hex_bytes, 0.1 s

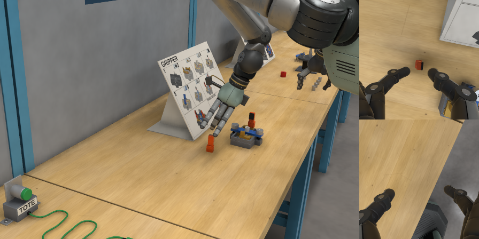R 537 474 1575, -1 92 38, 100 0 2, 82, tips 0 -51 145, 23 101 131, 0 49 147, -23 103 129. L 135 518 1267, -39 92 6, 31 7 95, 28, tips 0 24 145, 23 -102 129, 0 -23 147, -23 -99 132. Base. Camera 619, 1 37 93, 100 -4 0

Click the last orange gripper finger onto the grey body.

8008008008008008005868008008008008008008008008008008008007FB80281E800800800C828007F37F980080080080080C7FA800800800800800800
